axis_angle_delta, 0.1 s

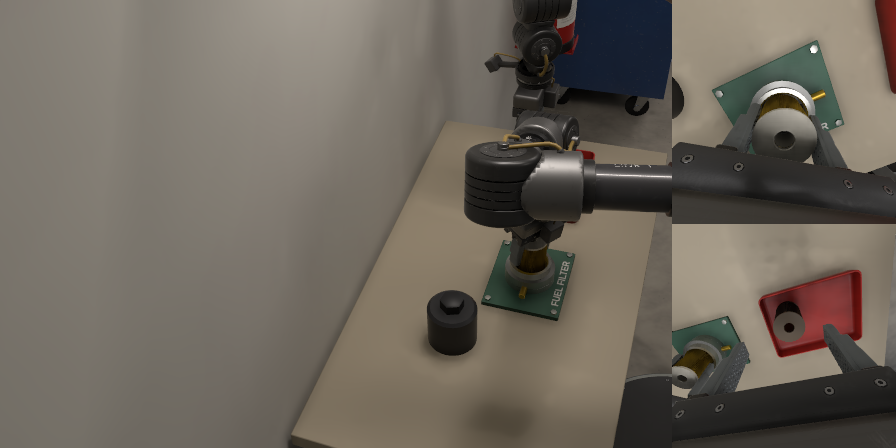R 378 -205 175, 0 0 -100, -30 -95 0, 90. L 383 17 77, 10 -14 -99, -79 -62 0, 55. Camera 493 1133 1187, 16 -72 -68, -99 -12 -10

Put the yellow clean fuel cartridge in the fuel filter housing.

right position: 0.2 0.0 0.5; rotation: 0.08 0.33 -0.94 0.1
left position: -0.1 0.0 -0.3; rotation: -0.71 -0.44 0.55 0.1; gripper: 4.6
